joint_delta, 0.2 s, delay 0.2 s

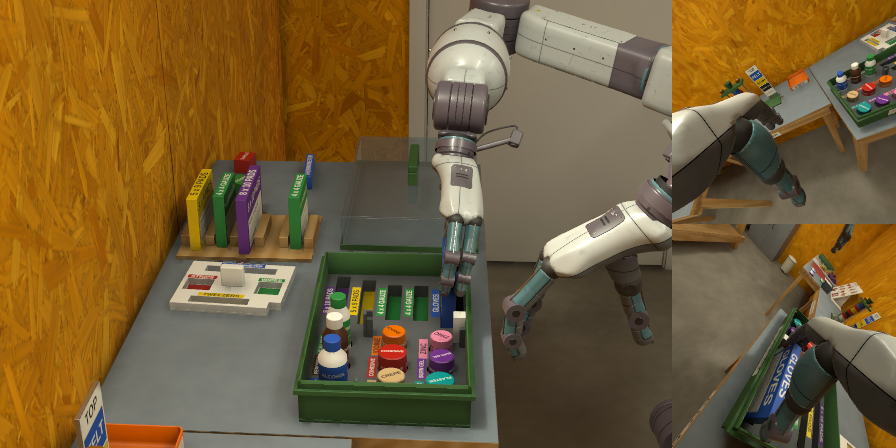R joints 138 46 -97 124 94 -48 -10, 611 6 102, 17 0 -99, 8 100 2, 119, tips 22 -26 145, 30 138 149, 6 139 151. L joints 139 97 -71 124 90 -84 27, 544 500 273, 0 0 -100, -100 0 0, 119, tips 21 14 152, 30 -130 154, 6 -130 154. Torso joints 273. Base. Camera 848 1505 913, -3 -90 -44, -100 5 -2

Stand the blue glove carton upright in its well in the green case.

R493500497501490504502500t496501501i500497501m501497501 B500500500
